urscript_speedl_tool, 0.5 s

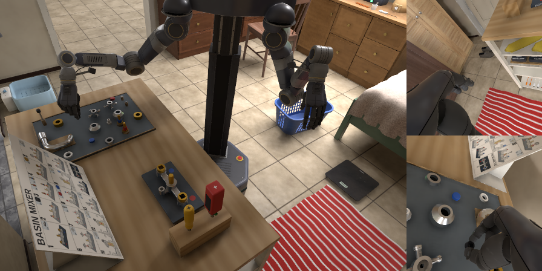R -521 789 921, 0 100 0, 11 0 -99, 1, tips 15 36 125, 16 60 126, 6 44 64, -10 41 57, -22 41 52. L 429 676 825, 0 100 0, 13 0 99, 96, tips 15 12 123, 21 -106 124, 4 -106 125, -13 -107 122, -28 -104 102. Base. Camera 1693, 3 70 72, 100 -4 0

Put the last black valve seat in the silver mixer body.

speedl(in_tool([0.179, 0.158, -0.028, 0.00, 0.00, 0.00]), a=5) # right
rq_move(255) # right
set_thumb([0.000, 0.000, 0.000]) # right
set_index([0.000, 0.000, 0.000]) # right
set_middle([0.000, 0.000, 0.000]) # right
set_ring([-0.001, 0.005, -0.004]) # right
set_little([-0.001, 0.002, -0.002]) # right
speedl(in_tool([-0.001, 0.000, 0.000, 0.00, 0.00, 0.00]), a=5) # left
rq_move(0) # left
set_thumb([0.000, 0.000, 0.000]) # left
set_index([0.000, 0.000, 0.000]) # left
set_middle([0.000, 0.000, 0.000]) # left
set_ring([0.000, 0.000, 0.000]) # left
set_little([0.000, 0.000, 0.000]) # left
set_base([0.000, 0.000, 0.000])
